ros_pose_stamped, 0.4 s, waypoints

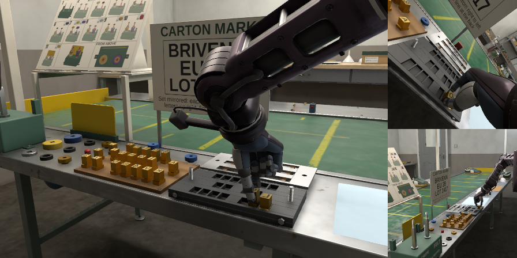R 380 -233 28, -5 -14 -99, 100 -2 -5, 5, tips 12 26 105, 13 50 106, 6 37 55, -9 35 49, -18 34 44. Base. Camera -54 -371 242, 84 48 -24, 49 -87 -1
pose: {position: {x: 0.3804, y: -0.2326, z: 0.0278}, orientation: {x: 0.710, y: 0.700, z: -0.066, w: 0.030}}
gripper: {position: 0.0050}
thumb: {thumb_x: 0.0122, thumb_y: 0.0258, thumb_z: 0.1052}
index: {index_x: 0.0130, index_y: 0.0500, index_z: 0.1062}
middle: {middle_x: 0.0058, middle_y: 0.0368, middle_z: 0.0550}
ring: {ring_x: -0.0086, ring_y: 0.0351, ring_z: 0.0488}
little: {little_x: -0.0179, little_y: 0.0340, little_z: 0.0443}
base: {forward: 0.0000, left: 0.0000, turn_left: 0.000}

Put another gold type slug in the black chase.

pose: {position: {x: 0.3786, y: -0.2301, z: 0.0222}, orientation: {x: 0.709, y: 0.705, z: -0.008, w: 0.006}}
gripper: {position: 0.0000}
thumb: {thumb_x: 0.0127, thumb_y: 0.0342, thumb_z: 0.1032}
index: {index_x: 0.0140, index_y: 0.0413, index_z: 0.1036}
middle: {middle_x: 0.0057, middle_y: 0.0367, middle_z: 0.0556}
ring: {ring_x: -0.0088, ring_y: 0.0353, ring_z: 0.0487}
little: {little_x: -0.0175, little_y: 0.0340, little_z: 0.0441}
